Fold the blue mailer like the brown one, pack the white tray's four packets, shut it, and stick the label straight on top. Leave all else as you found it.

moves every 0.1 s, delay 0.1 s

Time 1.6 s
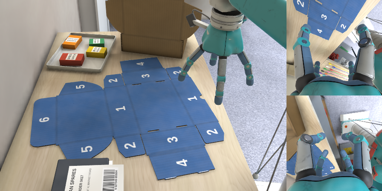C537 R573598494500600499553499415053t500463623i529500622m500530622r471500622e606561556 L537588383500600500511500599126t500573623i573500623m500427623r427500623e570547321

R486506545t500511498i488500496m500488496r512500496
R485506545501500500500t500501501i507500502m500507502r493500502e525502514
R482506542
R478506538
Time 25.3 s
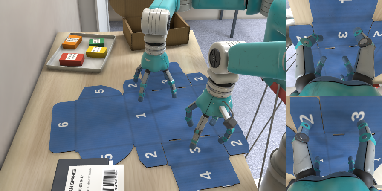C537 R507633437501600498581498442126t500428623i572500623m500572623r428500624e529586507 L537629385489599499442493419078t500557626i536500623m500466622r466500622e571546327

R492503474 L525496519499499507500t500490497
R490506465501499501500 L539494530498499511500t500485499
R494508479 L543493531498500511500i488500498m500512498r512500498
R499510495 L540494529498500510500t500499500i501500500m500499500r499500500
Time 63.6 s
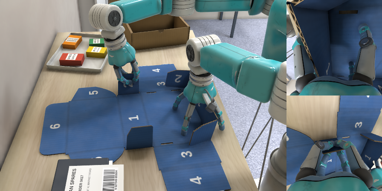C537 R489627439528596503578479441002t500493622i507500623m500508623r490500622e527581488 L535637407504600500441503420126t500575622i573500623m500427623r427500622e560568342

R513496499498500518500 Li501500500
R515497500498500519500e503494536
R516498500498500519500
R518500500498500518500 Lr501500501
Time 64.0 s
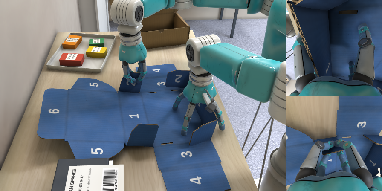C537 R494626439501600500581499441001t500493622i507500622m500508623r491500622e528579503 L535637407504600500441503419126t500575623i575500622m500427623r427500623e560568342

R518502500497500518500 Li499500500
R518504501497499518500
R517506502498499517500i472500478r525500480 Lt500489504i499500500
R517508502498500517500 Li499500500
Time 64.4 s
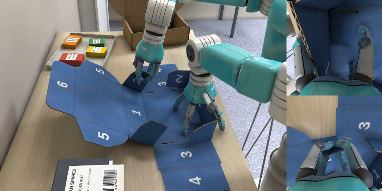C537 R499626439472596496578520440001t500493622i507500622m500508623r492500621e531579513 L536637407504600501441503419126t500575623i574500622m500427623r427500623e560568341

R516511502498500517500
R516513502498499517500 Lr499500500
R514514501498499515500
R512515501498500512500
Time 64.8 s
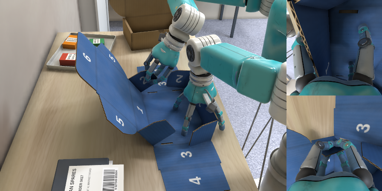C537 R505628440446584492569538439001t500493622i507500622m500508623r492500621e532582517 L536637407504600501441503419126t500575623i573500622m500427623r427500623e560568342

R510516501499500506500 Lt500490503
R509518501 Li501500500r500500499
R506515501
Rr524500482
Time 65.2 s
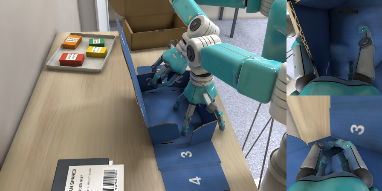C537 R508632440438578490565544438001t500493622i507500623m500508623r492500621e532585517 L536637407504600501441503420126t500575622i574500622m500427623r427500623e560568341

R501510500501500498500
Lr499500500
Ri471500476r526500480 Lt500489504
Li499500501
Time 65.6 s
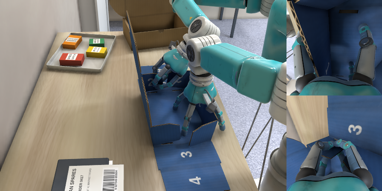C537 R508632440438578490565544438001t500493622i507500623m500508623r492500621e532585517 L536637407504600500441503420126t500575622i574500622m500427623r426500622e560568342

R501511500
R502513500501500500500
R502515500500500501500
R501514500500501501500
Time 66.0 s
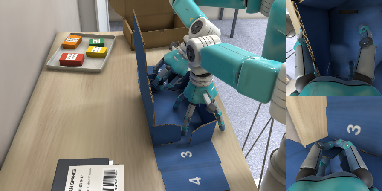C537 R509634440437577490564545438001t500494622i507500622m500508623r492500621e532587517 L536637407504600500441503420126t500575622i574500623m500427623r426500623e560568342

R499511500
R499510500 Lt500488505i500500499
hold
hold
R501510500501500504500
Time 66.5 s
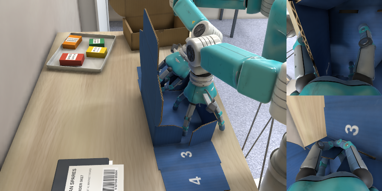C537 R509634440436576490563546437001t500494622i507500622m500508623r492500621e532587517 L536637407504600500441503420126t500575623i573500623m500427623r426500623e560568342

R503509500500500509500
R503509499500500505500
hold
R503510500
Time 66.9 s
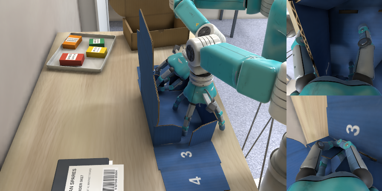C537 R509634440430571490559549436001t500493622i507500622m500508623r492500621e532588516 L536637407504600500441503419126t500575623i574500622m500427623r426500623e560568342

R503510500501500502500 Lt500489504
hold
hold
R503510500501500503500
R503509500501500505500
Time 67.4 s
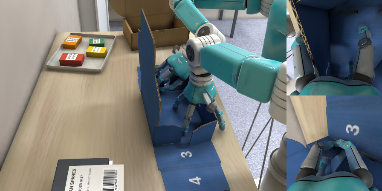C537 R509634440430571490559549436001t500493622i507500622m500508623r492500621e532589516 L536637407504600500441503419126t500575623i574500622m500427623r426500623e560568342

hold
hold
Rt500520485i470500475m500469474r527500479 L502503495506501492500
Rt500521484i469500474m500468473r527500478 L503488495506502492500t500491502i497500501m500503500r503500500
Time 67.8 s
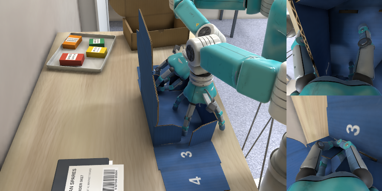C537 R509634440430570490559550436001t500493622i507500622m500508623r492500621e532589516 L536637406505600500440504420126t500573623i574500622m500427623r426500622e560568341

L507471497t500489503i484500505m500514504r514500504
L510456500t500484503i469500506m500529506r529500506
L508454498502500500500t500474502i454500501m500544503r544500503
L502459492501500503500t500507497i506500497m500495497r495500497
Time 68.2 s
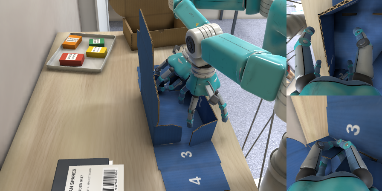C537 R509634440430570490559550436001t500493622i507500622m500508623r492500621e532588516 L539623405510599505440510421100t500558627i554500627m500444627r444500627e563560337

L492472480503499508500t500507495i512500495m500490495r490500495
L485486470504499513500t500506495i511500496m500491495r492500495
L481494463504500516500t500493498i499500497m500500497r501500497
L481496462504500517500t500487500i492500499m500507499r508500499
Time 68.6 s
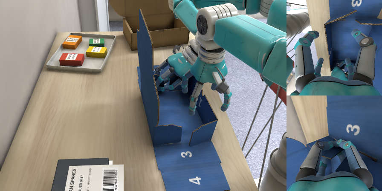C537 R509634440430570490559550436001t500493622i507500622m500508623r492500621e532588516 L534613396495599509439504421097t500557623i553500624m500447624r447500624e569555324

L484499461504499516500t500486500i489500500m500510500r511500500
L487503460503499513500i489500500m500511500r511500500
L491508458503500509500i488500500m500511500r512500500
L495512456502500506500t500496500i488500500m500512500r512500500
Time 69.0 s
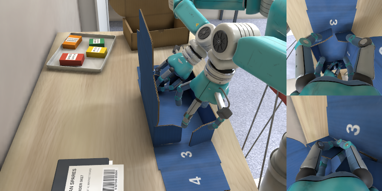C537 R509634440430570490559550436001t500493622i507500622m500508623r492500621e532588516 L527614378474595514440495420073t500543623i542500624m500457624r457500623e579558306

L500516455502500503500t500491500i488500500m500512500r512500500
L502519455t500488500i494500500m500506500r506500500e527510471
L503520455501500500500t500489500i495500500m500506500r505500500
L503521458501500501500t500491497i485500495m500516495r515500495
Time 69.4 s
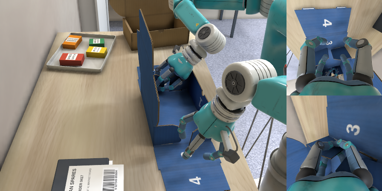C537 R509634440430570490559550436001t500493622i507500622m500508623r492500621e532588516 L527623356470594517440495420050t500531623i531500624m500468624r469500624e590563293

L503527466t500497500i498500500m500503500r503500500
L502531477i501500500
L501525490
L500516499500500500500m500498500
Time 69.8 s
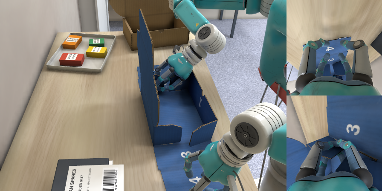C537 R509634440430570490559550436001t500493622i507500622m500508623r492500621e532588516 L528634345469593518440495420042t500528623i527500623m500473623r473500623e596569288

L499507507
L499502511r499500500
L498501514i504500502
Rm500468472r528500477 L498501514
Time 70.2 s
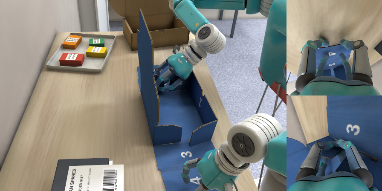C537 R509634440430570490559550436001t500493622i507500622m500508623r492500621e532588516 L527636348469593518440495420043t500528623i525500621m500472623r472500623e593570290

L499501509i505500503
L501502507i504500503
hold
hold
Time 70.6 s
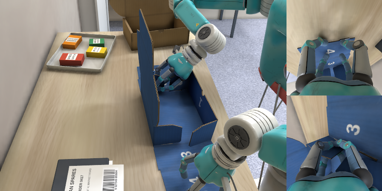C537 R509634440430570490559550436001t500493622i507500622m500508623r492500621e532588516 L526636349469594517440494421043t500528623i529500622m500472623r471500623e592570290

L502496507504500499500i503500503
L502490507506501500500
L501485507508501501500e507496496
L500480508509501501500i496500500e508493496
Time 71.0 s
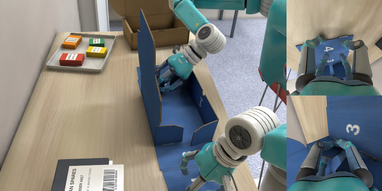C537 R509634440430570489560549437001t500493622i507500622m500508623r492500621e532588517 L527632350469592523439499421043t500528623i537500626m500472623r471500623e594569289

L500477512509501499500i492500499
R502510501501501503500 L498477517509501496500i489500498
L495479522508499492500i485500497
L494486527506497487500i482500496
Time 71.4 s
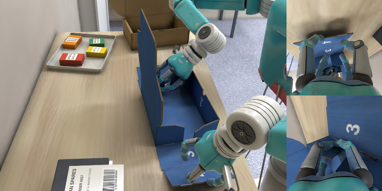C537 R509634440430570489560549437001t500494622i507500622m500508623r492500621e532589517 L526623354474591533438511422043t500528623i540500625m500472623r471500623e593566290

L494496530505496483500i481500496
L493505529505496483500i482500496
L497510520504497489500t500504501i480500496
L501512511503498495500t500509503i478500495
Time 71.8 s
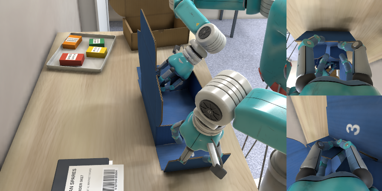C537 R510634440430570489560549437001t500494622i507500622m500508623r492500621e532589517 L523619363492593535444525421034t500519619i538500624m500472623r471500623e583566298

L503513506t500513505i476500495
Lt500515506i474500495
L503512505t500520506i475500495m500497501r497500500
L505507504502497498500t500523506i474500494m500497500
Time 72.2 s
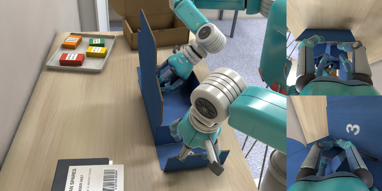C537 R510634440430570489560549437001t500494622i507500622m500508623r492500621e532589517 L523619363492593535444525421034t500519619i538500624m500471623r471500623e583566299

L506501504t500526506i473500493
L506495504t500528506i472500493
L506491500503497498500t500530506i472500492
L509496482506500499500t500530504i472500490
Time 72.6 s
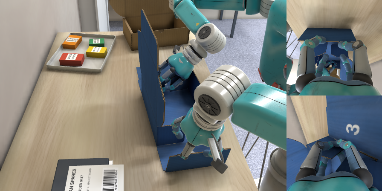C537 R510634440430570488560549437001t500494622i507500622m500507623r492500621e532589517 L526617363492593537446527420057t500540625i519500621m500469623r469500623e585565298

L511504464509505500500t500509500i503500500
L511513463509506500500t500495500i516500505
L509520473507505500500t500484499i519500506
L506527486t500484498
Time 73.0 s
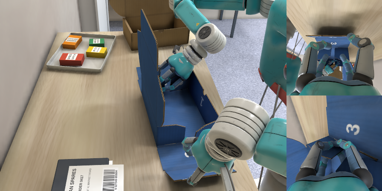C537 R510634440430570488560549437001t500494622i507500622m500507623r492500621e532589517 L530622350496588548440536429060t500543625i524500622m500469623r469500623e595571288

L503531497t500489498i507500501
L499522515498500500500t500495499
L496508531496500499500
L494500537493500499500
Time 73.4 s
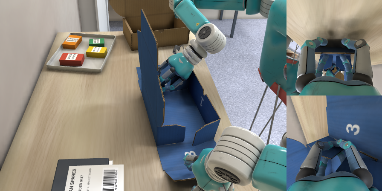C537 R510634440430570488560549437001t500494622i507500622m500508623r492500621e532589517 L530632355496589546439535428050t500532623i531500623m500469623r469500623e591575290

L495499534492500499500t500499500e474490522
L497505524
L498512514
L499511509
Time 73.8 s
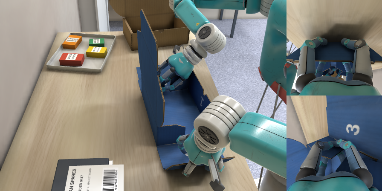C537 R510634440430570488560549437001t500494622i507500622m500508623r492500621e532588517 L529634366497592539440530426049t500531623i531500623m500469623r469500623e583574297

L498502508
L499494506
L499488505
L499483505t500499500
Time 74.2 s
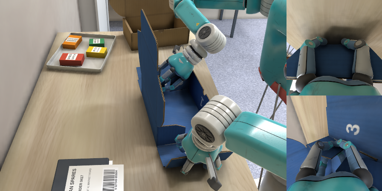C537 R510634440430570488560549437001t500494622i507500622m500508623r492500621e532588517 L528633368497592539440530426050t500532623i532500623m500469623r469500623e582573299

L499480507499501500500
L499478510t500498500
L498477515498500500500i498500500
L497477521495500499500t500496499i497500500
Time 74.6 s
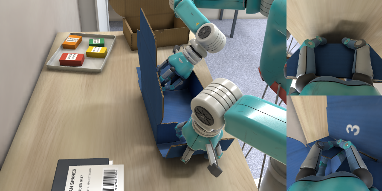C537 R510633440430570487560549437001t500493622i507500622m500508623r493500621e533588518 L528626371498593537440528425052t500535624i535500623m500469623r469500623e580569301

L496479527491501499500t500496499i497500500m500498500r499500500
L496485526489500498500t500497499i498500500
L496488524490500498500t500498499
L497493516493500499500
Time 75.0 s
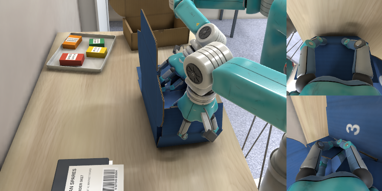C537 R510634440430570488560549437001t500493622i507500622m500508623r492500621e532588517 L526619382500597523440519422052t500533624i532500623m500467623r468500623e572562314

L499497506t500498499
Lt500498499i501500500
hold
L500497497
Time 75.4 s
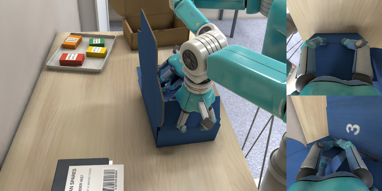C537 R510634440430570488560549437001t500493622i507500622m500508623r492500621e532588517 L526618383500598521441517421052t500532623i532500623m500467623r468500624e571561316

L500487483502500502500
L500477467503499504500
L502475458504499503500
L505479456505499501500t500501500
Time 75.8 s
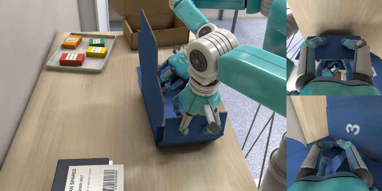C537 R510634440430570488560549437001t500493622i507500622m500508623r492500621e532588517 L527609369496597526441518422051t500531622i533500623m500467623r468500624e578559306

L506489454505500501500
L506500455504500501500t500503501i502500500m500498500r498500500
L505511462504500500500t500503501
L504520473504500500500t500505500i504500499m500496500r496500499
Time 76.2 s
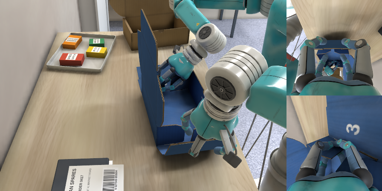C537 R510634440430570488560549437001t500493622i507500622m500508623r492500621e532588517 L529610353495595532441523423054t500534623i534500624m500466623r467500624e590562294

L500529489t500504500i504500500r496500500e506513492
L497533504502500501500t500503500m500497500r496500500e496512500
L495530518t500505500i506500500m500494500r494500500
L494522525500500502500t500504500i504500500m500496500r496500500
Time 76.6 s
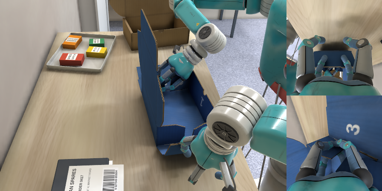C537 R510634440430570488560549437001t500493622i507500622m500508623r492500621e532588517 L528623353494594535440525424062t500538623i538500623m500462623r462500623e590567293

L494505531498499504500t500508500i508500500m500492500r491500500
L496490534496499505500t500503500i504500500m500496500r494500500
L497484536498499507500t500508500i508500500m500492500r488500499
L497487537502499508500t500503500i504500500m500496500r491500499
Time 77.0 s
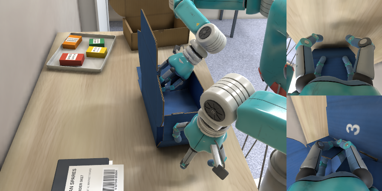C537 R510634440430570488560549437001t500493622i507500622m500508623r492500621e532588517 L526621369485594532440517422077t500546623i546500623m500456623r453500623e583565299

L495495539507499508500t500503500m500494500
L493501539509499507500t500497500i498500500m500499500r503500500
L494505531503499505500t500493499i490500499m500506500r512500500
L494507524495499503500t500484498i478500497m500507501r524500498
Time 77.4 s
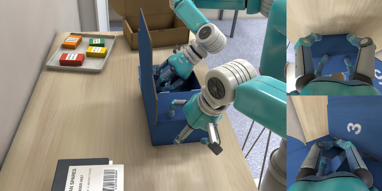C537 R510634440429570490559550436001t500493622i507500622m500508623r493500621e532589517 L524620381476589538439517423056t500544623i544500623m500475617r453500623e579566303

L493512517489498501500t500477495i467500491m500512499r534500492
L492517511486497500500t500476493i469500488m500511500r532500489
L493521506484497500500t500505502i509500503m500477511r493500503
L494524503483497501500t500509504i514500506m500472514r486500506
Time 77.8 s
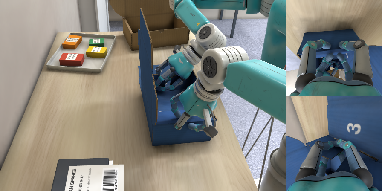C537 R510634440430570490559550436001t500493622i507500622m500508623r493500621e532589517 L522622386473595519441499420023t500527621i525500620m500490608r479500618e572561314

L493528501484496505500i516500507m500466516r480500508
L494530495485496509500t500499501i502500502m500472518r493500503
L494529488488497511500t500494499i489500497m500484517r509500498e493501514
L492512491492498514500i487500496m500505500r513500497
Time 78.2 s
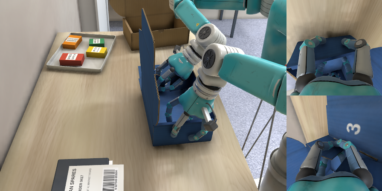C537 R510634440430571490559549436001t500493622i507500622m500508623r493500621e532589516 L520631385462593501445478419050t500530623i532500624m500466624r468500623e568560322

L495501491492498517500t500495498i488500496m500516495r513500496
L496500488492498517500t500501501i503500501m500502499r497500501
L496498486494499517500r493500502
L497498486496499515500m500500501r492500503
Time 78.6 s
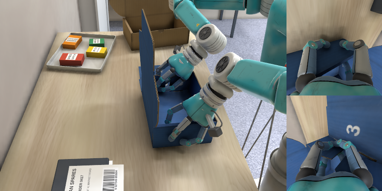C537 R510634439430571490559549436001t500494622i507500622m500508623r493500621e532589516 L518630382440580492454458421047t500528623i526500622m500467623r473500622e568559323

L497503488498499510500i503500501r495500502
L498509491498499504500m500509500r497500501
L498513492498499502500m500512499r499500500e497508503
L499515492497499501500m500514498r501500499
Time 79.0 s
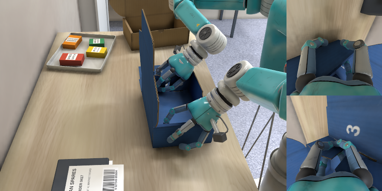C537 R510634439430571490559549436001t500494622i507500622m500508623r493500621e532588516 L517631381432573492459454421053t500529623i529500623m500462624r468500624e568561322

L499515492m500515498r503500499
L499516492497498500500m500516497
L499514492m500515497r503500499
L499514492496498500500m500516497
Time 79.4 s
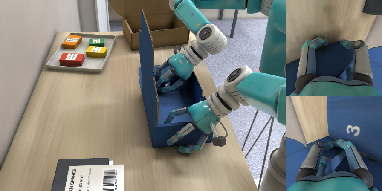C537 R510634439430570490559550436001t500494622i507500622m500508623r493500621e532588516 L517633381432573494459454421049t500529623i529500623m500466623r469500623e567562322

Lr503500499
L499513491m500516497r503500500
Lm500517497r503500500
L498511490r503500500
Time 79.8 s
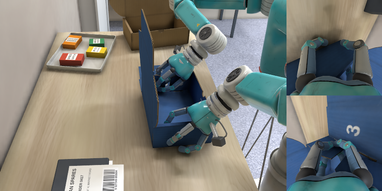C537 R510634439430570490559550436001t500494622i507500622m500508623r493500621e532588516 L517633381432573494458455421048t500529623i529500623m500467623r470500623e568562321

L496505490495499501500m500518496
L494499489495500500500
L493493489496501500500
L493490491497501500500m500517495
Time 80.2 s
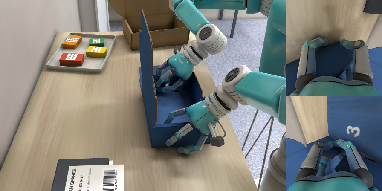C537 R510634439430571490559550436001t500493622i507500622m500508623r493500621e532588515 L516632380434575494455454423046t500529623i529500623m500469624r471500623e568561320

L496491494m500517495
Le502494499
L498498495r502500499
hold
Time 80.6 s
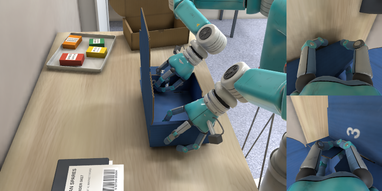C537 R510634439430570489559549436001t500493622i507500622m500508623r493500621e532589516 L516630380434574494455453424044t500529623i529500623m500471624r471500623e569559321

hold
L501502494499501501500m500515494
L503507494499503502500
L502509494499502502500
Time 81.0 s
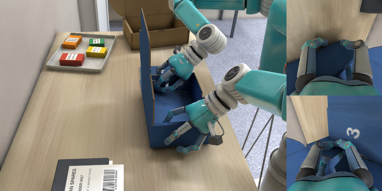C537 R510634439430570489559549436001t500493622i507500623m500507623r492500621e532589516 L516632379432573495454453425043t500529623i529500623m500472624r472500623e569560320

L500508495m500514494r499500500
L500510494499499501500
L500513494m500512495
Lm500511496
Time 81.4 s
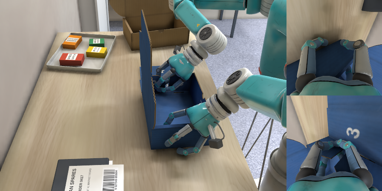C537 R510634439430570489560550437001t500493622i507500623m500507623r492500621e532589515 L516633380432573496454453425041t500529623i529500623m500475622r472500623e569562320

L500512493498500502500m500509496
Lm500508497
Lm500507497
Lm500506498
L500513492
L500515492m500505498
L500516492m500504499
